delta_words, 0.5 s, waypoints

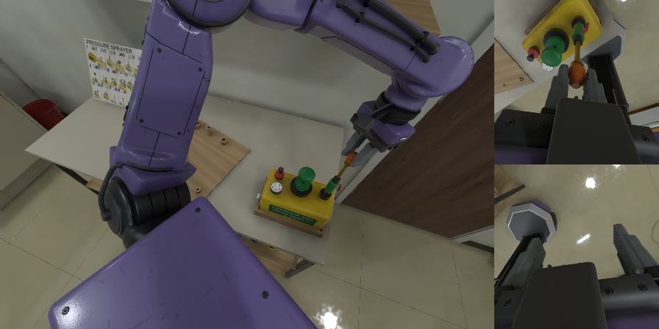R 652 282 -250, 0 100 0, 67 0 -74, 94. L 249 380 280, -13 99 -5, 36 0 -93, 23. Base. Head 48 56. Camera 746, 0 83 56, 100 0 0

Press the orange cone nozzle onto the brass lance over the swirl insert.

L left 1 down 5 near 1 close 6 B500500500
